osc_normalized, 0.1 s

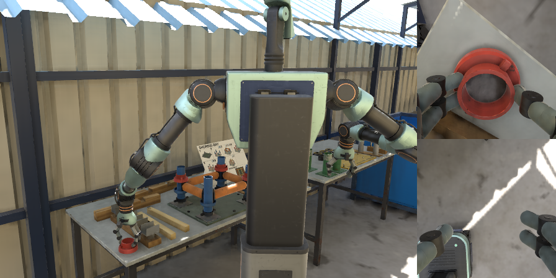R 421 -388 319, 29 0 -96, 0 -100 0, 73, tips 0 -46 145, 12 45 147, -12 45 147. L 270 583 35, 0 0 -100, 23 97 0, 50, tips 0 34 145, 12 -32 147, -12 -33 146. Base. Camera -1142 191 827, 98 2 -22, 2 -100 1

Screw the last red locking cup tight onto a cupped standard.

[0.000, 0.000, 0.000, 0.000, 0.000, 0.000, -0.16, 0.000, 0.000, 0.000, 0.000, 0.000, 0.000, 0.000, 0.000, 0.000, 0.003, -0.003, 0.094, 0.000, 0.000, 0.084, 0.45, 0.000, 0.000, 0.000, 0.000, 0.007, 0.000, 0.000, 0.000, 0.000, 0.000, 0.000, 0.000]
